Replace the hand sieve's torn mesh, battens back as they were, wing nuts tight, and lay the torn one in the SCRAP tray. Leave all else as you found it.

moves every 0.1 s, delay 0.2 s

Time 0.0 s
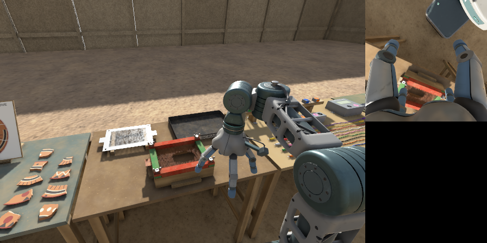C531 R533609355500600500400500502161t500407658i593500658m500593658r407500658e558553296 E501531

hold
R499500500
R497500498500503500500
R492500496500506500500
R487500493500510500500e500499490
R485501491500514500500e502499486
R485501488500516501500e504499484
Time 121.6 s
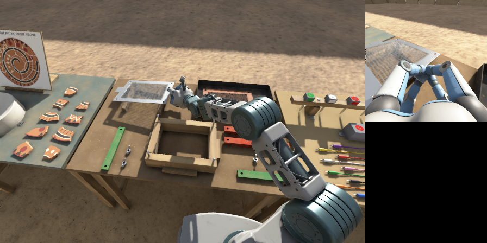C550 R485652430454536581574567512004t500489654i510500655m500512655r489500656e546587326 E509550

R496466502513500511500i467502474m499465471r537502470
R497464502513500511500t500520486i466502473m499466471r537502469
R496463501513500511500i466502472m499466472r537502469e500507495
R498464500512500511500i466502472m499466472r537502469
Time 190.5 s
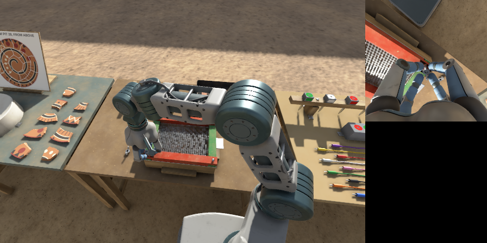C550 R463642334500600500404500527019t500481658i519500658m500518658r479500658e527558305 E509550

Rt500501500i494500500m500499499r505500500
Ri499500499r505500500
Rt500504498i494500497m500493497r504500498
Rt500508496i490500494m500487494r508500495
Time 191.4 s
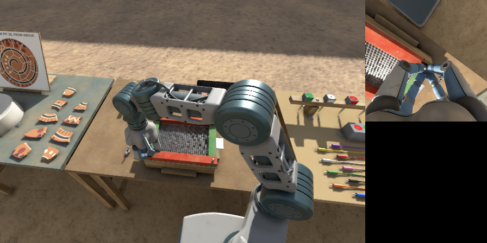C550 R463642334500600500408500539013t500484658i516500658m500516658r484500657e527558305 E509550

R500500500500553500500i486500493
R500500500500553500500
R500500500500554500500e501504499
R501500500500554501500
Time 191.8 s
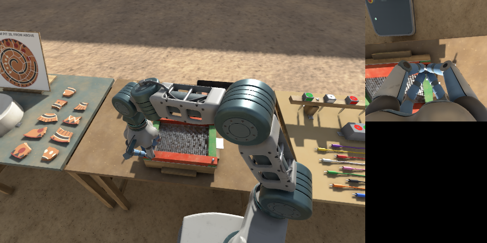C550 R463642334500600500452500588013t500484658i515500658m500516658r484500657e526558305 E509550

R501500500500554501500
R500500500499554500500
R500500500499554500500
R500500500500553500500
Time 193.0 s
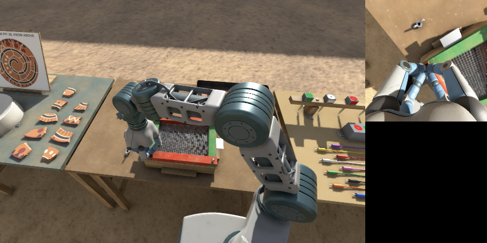C550 R463643334500600500599500511013t500484658i515500658m500516658r485500657e527560305 E509550

R500499500t500502499i497500498m500496498r503500499
Rt500499500i501500500m500501500r499500500
Rt500497500i503500500m500503500r497500500
Rt500495500i505500500m500505500r495500500
Rt500486499i515500499m500515499r485500500
Rt500485499i512500499m500516498r489500500
Rt500491499m500510498
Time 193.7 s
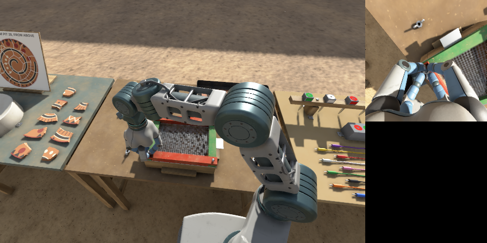C550 R463642334500600500599500511019t500481658i518500658m500519659r482500657e527560305 E509550

Rt500499500i502500500m500502500
R500498500500498500500
R497487502500491500500
R492476504500482500500t500501500
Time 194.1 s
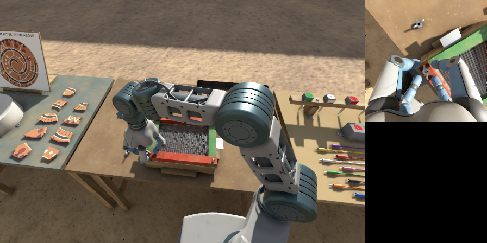C550 R463642334500600500599500511044t500469657i530500657m500531657r471500657e527560305 E509550

R487478506500471500500m500499500
R484486508500463500500
R483493510500459500500
R483496510500458500500
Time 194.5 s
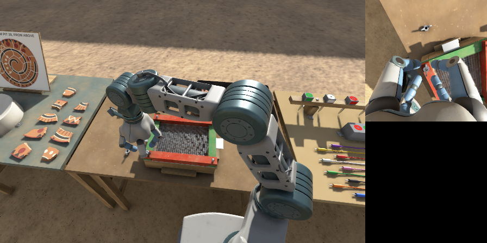C550 R460635336500600500594500535041t500470657i529500657m500530658r471500657e525559306 E509550

R483499509500458500500
R482500509501458500500
R482500510501458500500
R482500509500458500500e484512507
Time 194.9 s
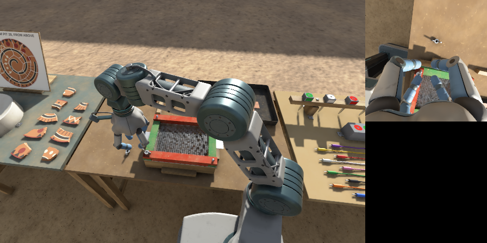C550 R453633340500600499556500583041t500470657i529500657m500530658r471500657e518561310 E509550

R483501509500458500500
R483503510500459500500
R482507509500459500500
R483514509500460500500
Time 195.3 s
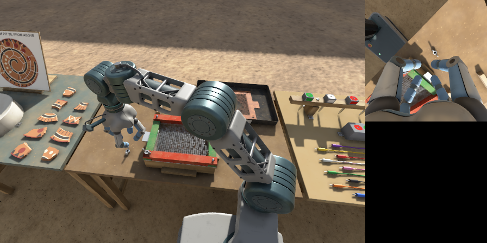C550 R445633344500600500498500600041t500470657i529500657m500530658r471500657e510565313 E509550

R487529507500468501500
R491542505501478501500
R496543503501489500500
R499534500500496500500
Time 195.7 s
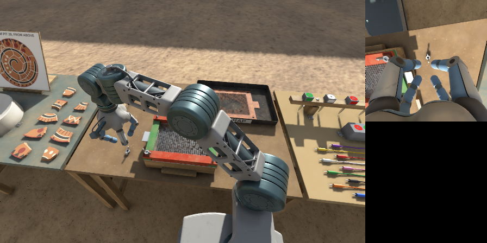C550 R438640348500600500446501584041t500470657i529500657m500530658r471500657e503570316 E509550

R501519500
R501506500
hold
hold
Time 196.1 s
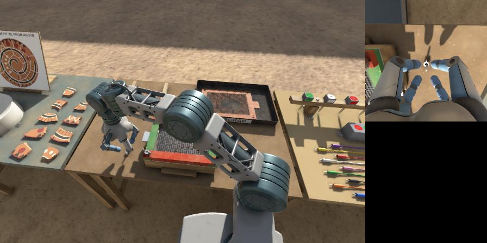C550 R437654348500600500437501578041t500470657i529500657m500530658r471500657e501575317 E509550

hold
R500510500t500504500i495500500m500495500r504500500
R500520499501501500500
R500521499t500504500i495500500m500494500r504500500
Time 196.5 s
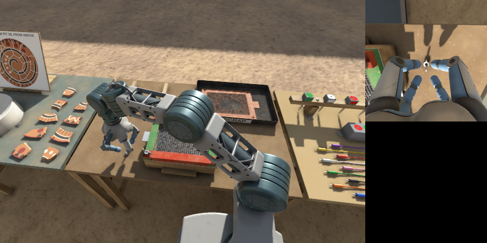C550 R437654348500600500437500578040t500470657i529500657m500530658r471500657e501575317 E509550

R500515499t500504500i495500500m500494500r504500500e499509500
R500513500t500504500i496500500r504500500
R500512500t500500501i499500500m500499500r501500500
R500507500t500503499i494500498m500494497r505500498
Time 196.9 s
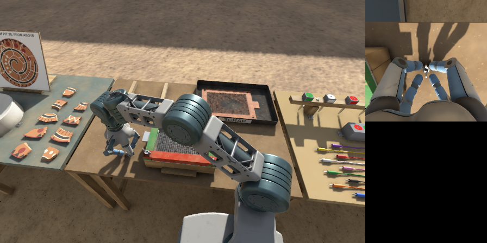C550 R437662348500600501438500578028t500476657i523500657m500523658r476500657e500578317 E509550

R500502500t500502500i499500500m500499500r502500500
Rt500503499i496500499m500495499r504500499
Rt500504498i494500497m500493497r506500497
Rt500507497i489500495m500488495r510500496
Rr509500496
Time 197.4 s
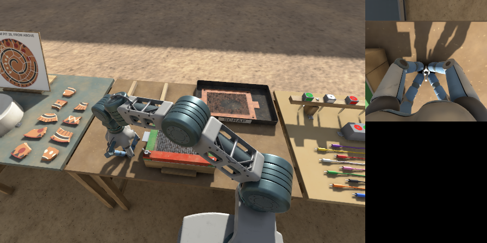C550 R437665348500600501438500578022t500479657i520500657m500519657r479500656e499579318 E509550

Rm500493497
hold
hold
R500485500i494500497
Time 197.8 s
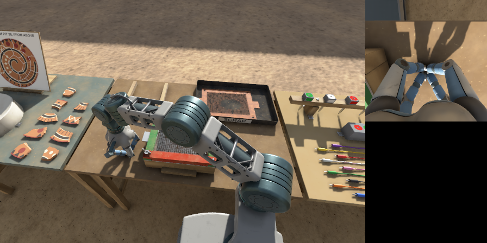C550 R437665348500600501438500578014t500481656i515500655m500514655r483500655e500579318 E509550

R500470500
R500460500
R500459500
R500458500
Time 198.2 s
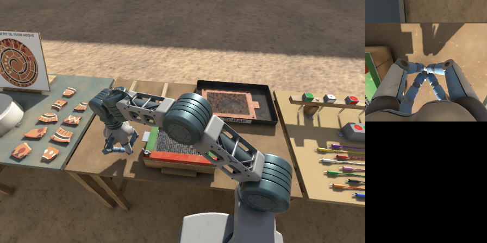C550 R437657348500600501438499578014t500481656i515500655m500514655r483500655e500577317 E509550

R502458503
R509462511
R518469521
R528482532e515499512
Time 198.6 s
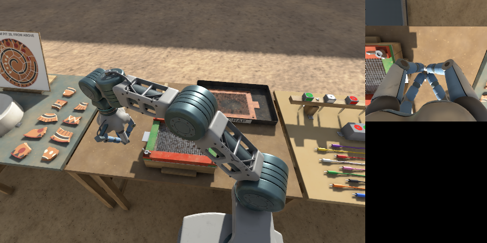C550 R438639349500600501438499578014t500481656i515500655m500514655r483500655e502570316 E509550

R535493540
R538498544
R538498544
R536499542
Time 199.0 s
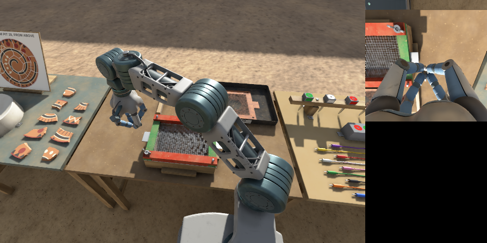C550 R450633363500600500438500578014t500481656i515500655m500514655r483500655e508569321 E509550

R534500540
R526500531500500500500
R518499522
R511499512
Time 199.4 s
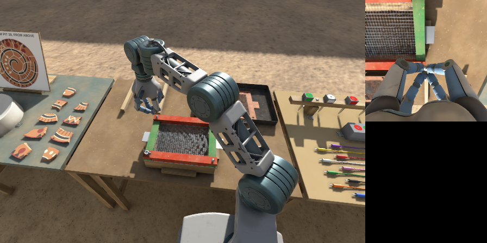C550 R466632382500600500438500578014t500481656i515500655m500514655r483500655e516570330 E509550

R505500506
hold
hold
hold
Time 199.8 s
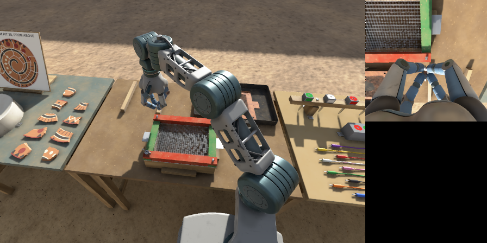C550 R469632386500600500438500578014t500481656i515500655m500514655r483500655e517571332 E509550

hold
hold
R498510494
R497520489
R498520489
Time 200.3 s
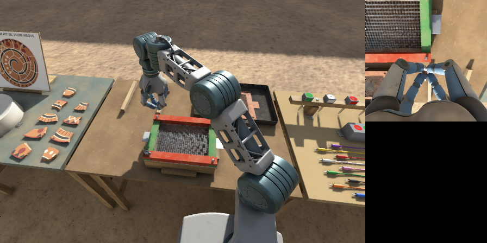C550 R469633385500600500438500578014t500481656i515500655m500514655r483500655e517571331 E509550

R499514494
R499509497
R499506499t500505498i495499498r507499497
R500505500
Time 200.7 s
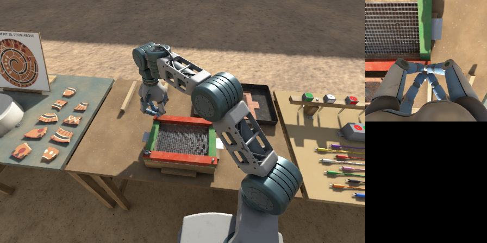C550 R468640382500600500438500578014t500481656i515500655m500514655r483500655e518571330 E509550

R501505500
hold
hold
hold
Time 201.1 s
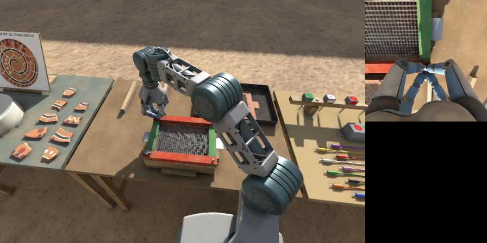C550 R468642382500600500438500578014t500482656i516500655m500514655r483500655e518571330 E509550

Rt500503498i496499498m500495497r505499497
Rt500501499i499500499m500498499r502500499
Rt500499500i501500500m500501500r499500500
Rt500497500i503500500m500503500r497500500
Rt500495500i505500500m500505500r495500500
Rt500482501i520500501m500522501r480500501
R500500500t500483502i520500502m500522502r481500502
Ri517500502
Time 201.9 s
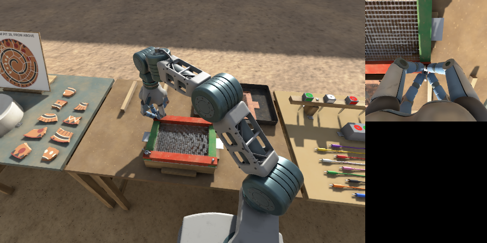C550 R468642382500600500438500578020t500479656i518500655m500517656r480500655e518571330 E509550

Rt500495501
Rt500498500
R501499499
R504497496t500499500r499500500
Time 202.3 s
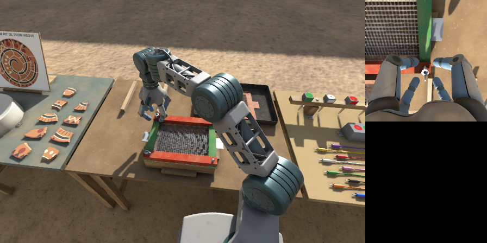C550 R468642382500600500438500578057t500462657i538500657m500538657r462500657e518571330 E509550

R509495492
R521496492500498500500
R531498493500497500500
R530499489499496500500
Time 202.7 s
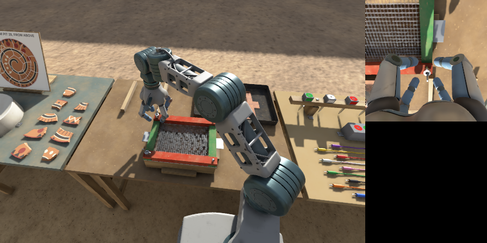C550 R470641380500600501438500578059t500461657i539500657m500539658r461500657e520570328 E509550

R522500483499496500500
R507500479500496500500m500496499
R493500479500496500500m500495499
R480500487499496500500m500494499
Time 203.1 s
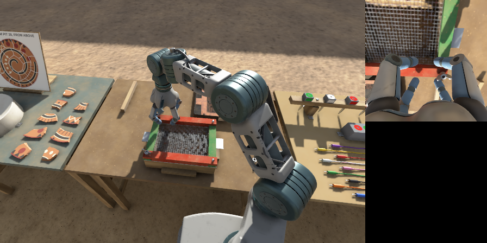C550 R480641375500600500434500575064t500461657i539500657m500543658r461500657e530565323 E509550

R472500496499496500500m500495499
R473501508500496500500
R479501517500496500500
R494501523500496500500m500505501
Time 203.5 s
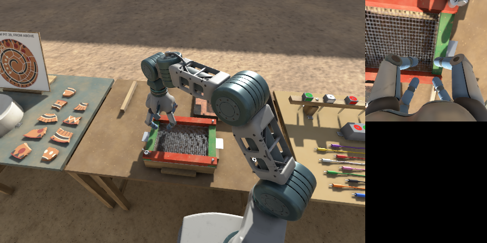C550 R474641370499600500430500571055t500461657i539500657m500535656r461500657e527564321 E509550

R508501523500496500500m500506501
R521500517500496500500m500507502
R529500508501496500500m500507502
R529500496501497500500
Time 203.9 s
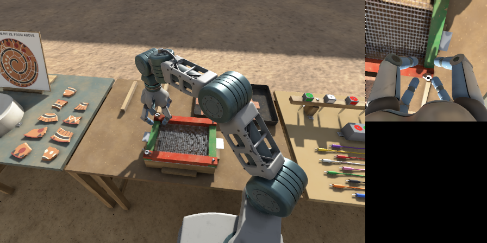C550 R471641377500600500425500567056t500461657i539500657m500535656r461500657e522568327 E509550

R524499486500497500500
R509500480499496500500m500496499
R495500479499496499500m500494499
R480500484500496499500m500493498
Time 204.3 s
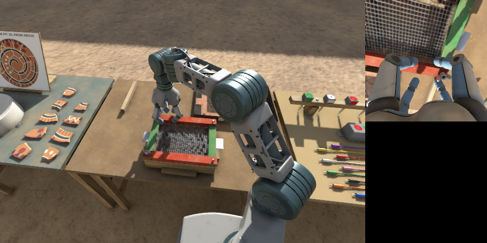C550 R482641377499600501422499562067t500461657i539500657m500546659r461500657e530565324 E509550

R472500492500495500500m500493498
R471501504500495500500m500496499
R478501515500496500500
R492501522500496500500m500504501
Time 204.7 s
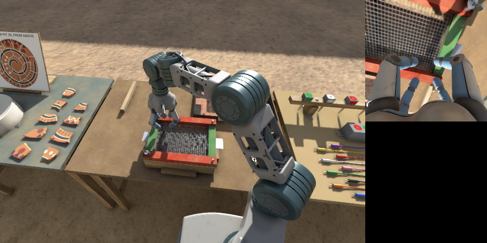C550 R476641371500600500419500558057t500461657i539500657m500536656r461500657e527564322 E509550

R507501524500496500500m500505502
R520500519500496500500m500506502
R527500511500496500500m500506502
R529500499501497500500m500503501
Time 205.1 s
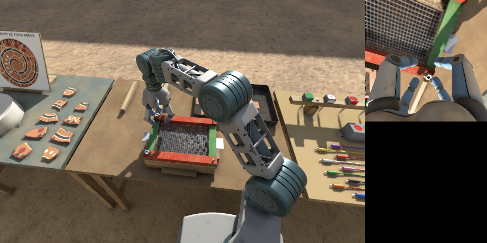C550 R472641378500600500415500553056t500461657i539500657m500535656r461500657e522568327 E509550

R525500489500497500500
R511500481500497500500m500496499e515493485
R496500478500496500500m500494499e505497487
R482500481500495500500m500493498
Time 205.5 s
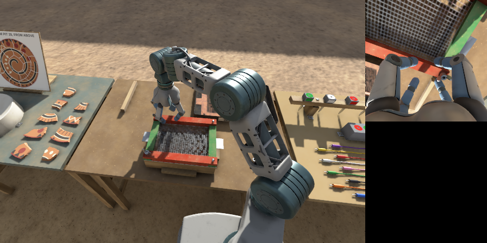C550 R482642379500600500412500548066t500461657i539500657m500545659r461500657e529565325 E509550

R473500489499495500500m500494499
R471501501499495500500m500498499
R476501513500496500500
R490501521500496500500m500504501
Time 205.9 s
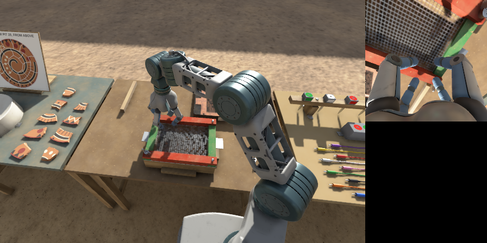C550 R477641373500600500410499543056t500461657i539500657m500536656r461500657e528564322 E509550

R504500525500496500500m500506501
R518500522500496500500m500506502
R527501514501496500500m500506501
R529500502501497500500m500503501
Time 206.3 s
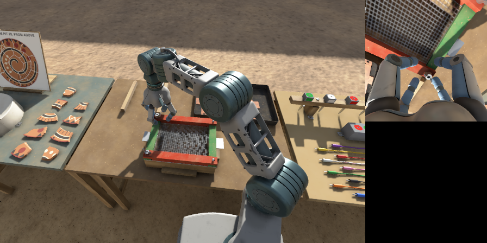C550 R473641381500600500407500536058t500461657i539500657m500538657r461500657e523569329 E509550

R524500490500497500500m500499500
R512500482500497500500m500496500
R498500478500496500500m500493499
R484500480500495499500m500493499
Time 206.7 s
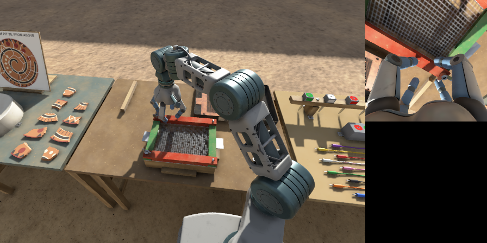C550 R483642381499600500405499532067t500461657i539500657m500546659r461500657e529566327 E509550

R474500485499495499500m500494499
R471501497499495500500m500498499
R475501510500495500500m500502500
R488501521500496500500m500504501
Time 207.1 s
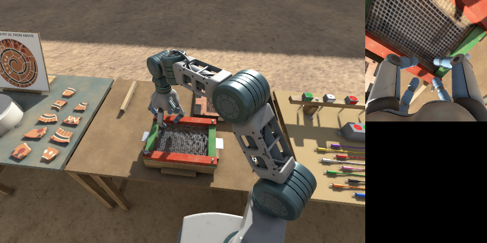C550 R478642374500600500404500527056t500461657i539500657m500536657r461500657e528564323 E509550

R498500524500497500500m500505501
R495501515m500506501
R485502504m500505501e489509504
R486502498
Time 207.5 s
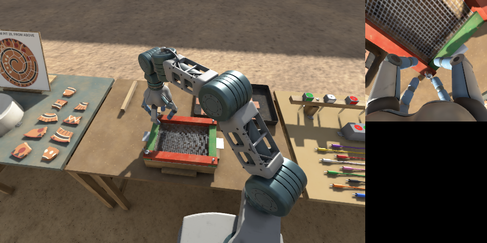C550 R473642381500600500402500521057t500461657i539500657m500536657r461500657e522568329 E509550

Rm500500501
Rm500499500
Rt500505500i495500500m500495500r504500500
Rm500494500
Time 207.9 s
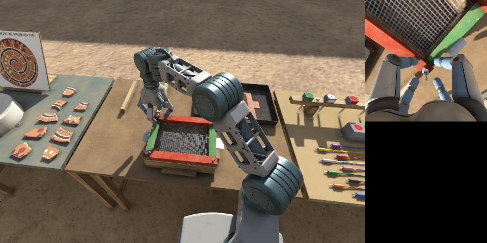C550 R468642381500600500402500521061t500461657i539500657m500541658r461500657e518571330 E509550

Rt500505500i495500500m500494500r504500500
Rt500505500i495500500m500494500r504500500
Rt500505500i495500500m500494500r504500500
R500500500500499500500t500505500i495500500m500494500r504500500
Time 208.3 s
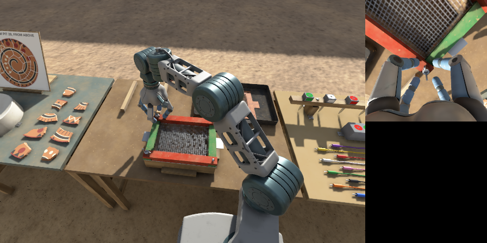C550 R468642381500600500402500521051t500465657i535500657m500535658r464500657e518571330 E509550

Rt500505500i495500500m500494500r504500500
Rt500505500i495500500m500494500r504500500
Rt500505500i495500500m500494500r504500500
Rt500505500i495500500m500494500r504500500
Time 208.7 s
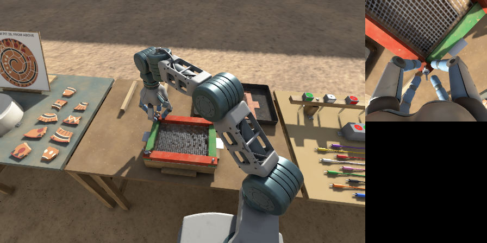C550 R468642381500600500402500520037t500472658i528500657m500528658r469500657e518571330 E509550

Rt500505500i495500500m500494500r504500500
Rt500505500i495500500m500494500r504500500
Rt500505500i495500500m500494500r504500500
Rt500505500i495500500m500494500r504500500
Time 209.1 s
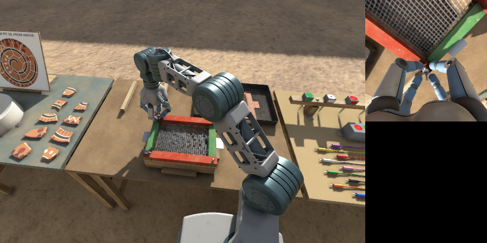C550 R468642381500600500402500520025t500478658i523500657m500522658r473500657e518571330 E509550

Rt500505500i495500500m500494500r504500500
Rt500500499i495500500m500499499r499500500
Rt500499499i495500500
Rt500503499i499500499m500496498r501500500
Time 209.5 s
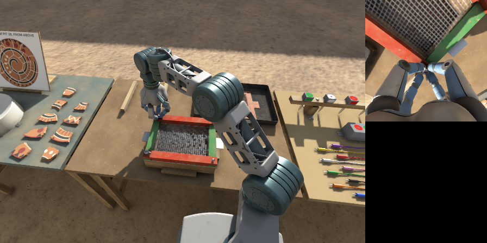C550 R468642381500600500402500520016t500482658i518500658m500517659r478500657e518571330 E509550

Rt500507498i495500497m500491497r506500498
Rt500509497i492500495m500488495r510500496
R500500500500504500500m500488495r508500497
R500500500500522500500i492500496
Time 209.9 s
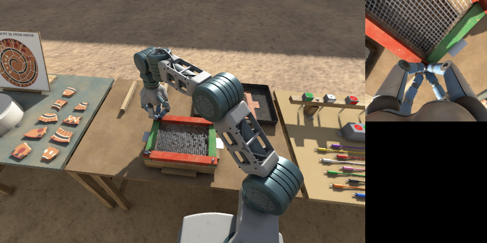C550 R468642381500600500402500520015t500483658i516500658m500517658r478500657e518571330 E509550

R500500500500542500500r503500499
R500500500500552500500i491500496m500487494r504500499
R500500500500554500500t500509496i490500495m500486493r505500498e500498499
R500500500500554500500i489500494m500485492r506500497
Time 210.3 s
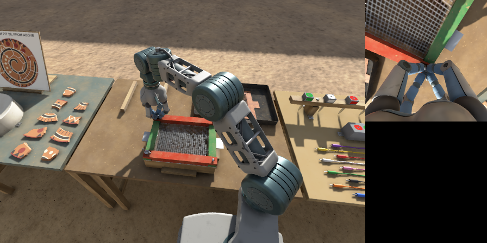C550 R468642381500600500413500549014t500483658i515500657m500516658r483500655e518570330 E509550

R501500500500553500500
R501500500500553500500m500485493
R501500499500554500500e500500500
R500500499500554500500
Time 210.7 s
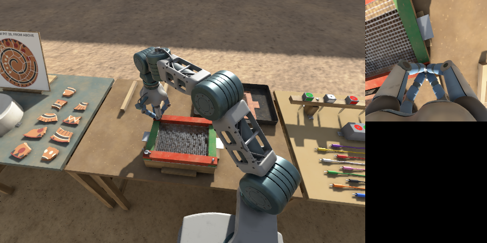C550 R468642381500600500473500596013t500484658i515500657m500516658r484500655e518569329 E509550

R500500499500554500500
R500500499500554500500
R500500499500554500500
R500500499500554500500
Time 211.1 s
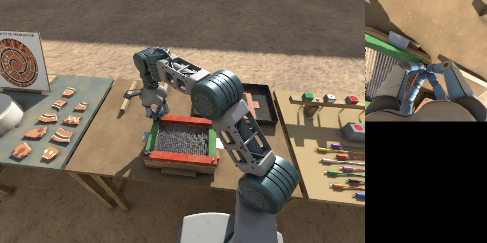C550 R468642382500600500549499587013t500484658i515500657m500516659r484500655e517568329 E509550

R500500499500550501500r503500499
R501500499500532501500
R500500499500513500500
R500500499
